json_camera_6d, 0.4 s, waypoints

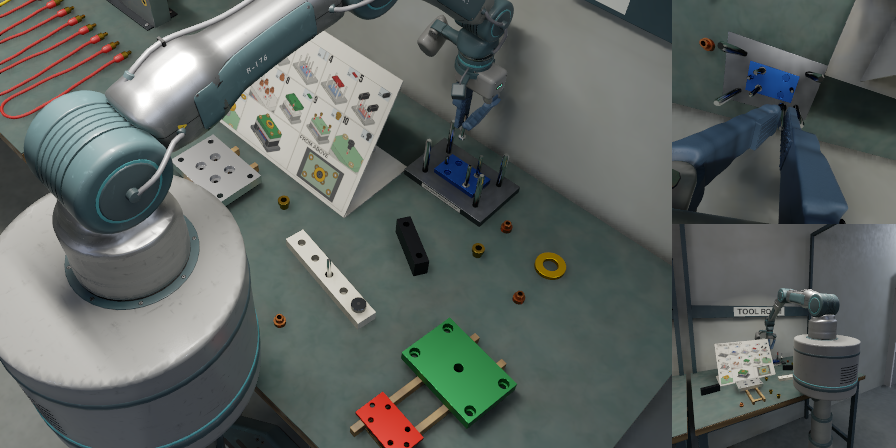R 249 -201 1447, 0 62 79, -71 -55 44, 6. Base. Camera 1156, 0 -62 -79
{"arm": {"position": [0.249, -0.201, 1.447], "rotation": [-0.706, 0.556, -0.438, -0.708, -0.555, 0.437], "gripper": 0.006}, "base": [0.000, 0.000, 0.000]}

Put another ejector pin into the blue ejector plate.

{"arm": {"position": [0.250, -0.164, 1.491], "rotation": [-0.706, 0.561, -0.433, -0.709, -0.554, 0.437], "gripper": 0.000}, "base": [0.000, 0.000, 0.000]}
